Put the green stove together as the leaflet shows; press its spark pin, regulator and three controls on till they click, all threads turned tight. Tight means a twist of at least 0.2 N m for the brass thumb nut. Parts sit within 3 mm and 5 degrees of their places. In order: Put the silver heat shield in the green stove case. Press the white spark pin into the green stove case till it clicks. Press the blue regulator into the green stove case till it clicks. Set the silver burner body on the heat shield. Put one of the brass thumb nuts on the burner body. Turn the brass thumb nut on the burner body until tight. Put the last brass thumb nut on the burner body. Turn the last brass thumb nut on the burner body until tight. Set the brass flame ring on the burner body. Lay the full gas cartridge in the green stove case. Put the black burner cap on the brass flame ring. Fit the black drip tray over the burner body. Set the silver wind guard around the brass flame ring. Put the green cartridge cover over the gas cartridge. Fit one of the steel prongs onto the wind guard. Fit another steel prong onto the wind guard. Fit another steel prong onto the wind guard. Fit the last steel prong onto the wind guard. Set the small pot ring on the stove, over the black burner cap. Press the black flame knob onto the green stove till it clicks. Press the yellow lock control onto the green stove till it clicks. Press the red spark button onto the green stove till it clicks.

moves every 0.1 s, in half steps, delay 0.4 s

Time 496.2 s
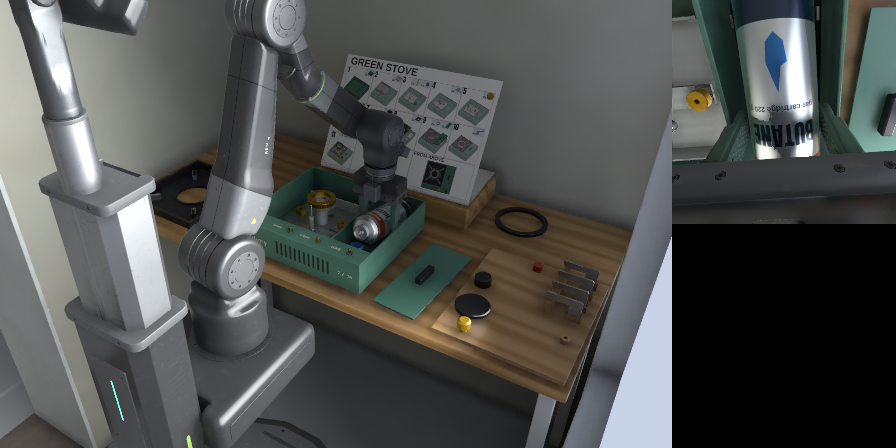C533 R521689539500600500584500445065e470561504

hold
R499502498500500500510
R499500498500500500506
hold
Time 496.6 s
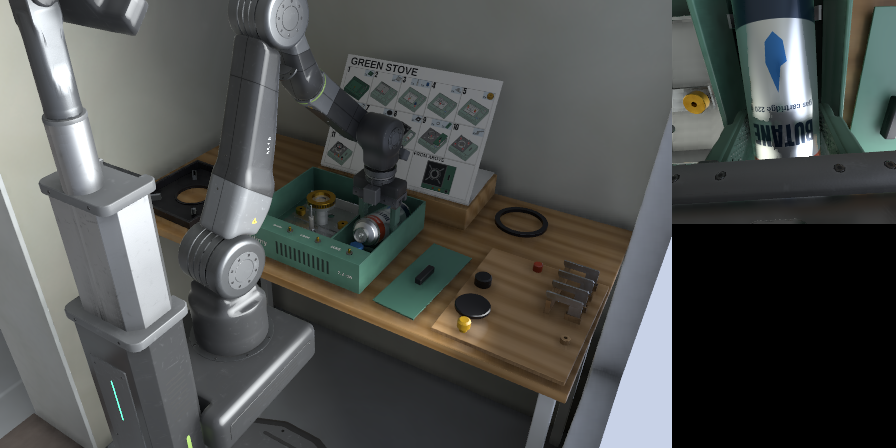C533 R521690539500600500584500445065e471562505

hold
hold
hold
hold
hold
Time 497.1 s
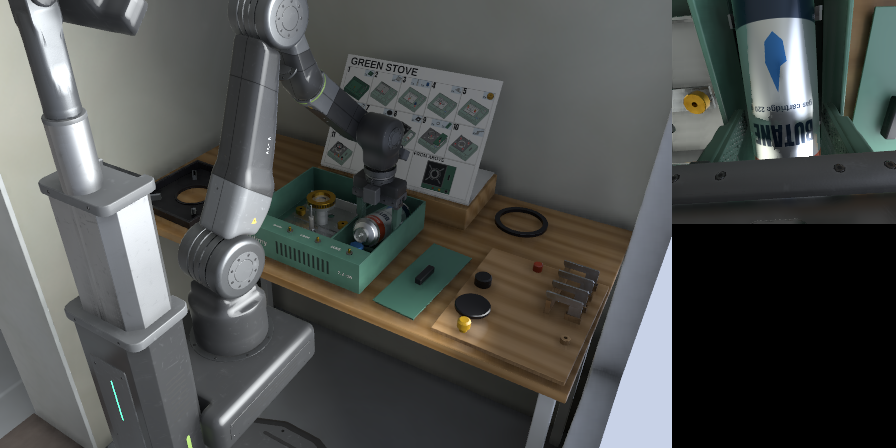C533 R521690539500600500584500445071e471562505

hold
R491496486
R481492474
R473488460
R467486452
R463486445
